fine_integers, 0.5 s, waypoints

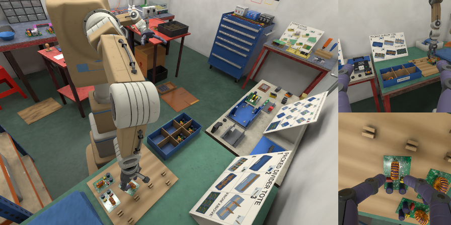R 0 -529 70, 2 1 -100, -83 -55 -3, 26, tips 0 -22 146, 0 21 146. L 348 105 386, 0 -100 -7, -100 0 -1, 126, tips 0 75 146, 0 -74 147. Base. Camera -58 -823 812, 38 59 -71, 89 -43 12
-12,-52880,6960,-27489,14729,-175,2593,0,-2163,14578,0,2090,14646,34814,10532,38601,12556,-12688,11787,12610,0,7457,14601,0,-7410,14652,0,0,0

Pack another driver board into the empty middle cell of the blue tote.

-19,-52880,4914,-27499,14671,-189,2584,0,-2161,14574,0,2092,14641,34811,10529,38611,12540,-12689,11802,12610,0,7458,14600,0,-7410,14652,0,-9,2
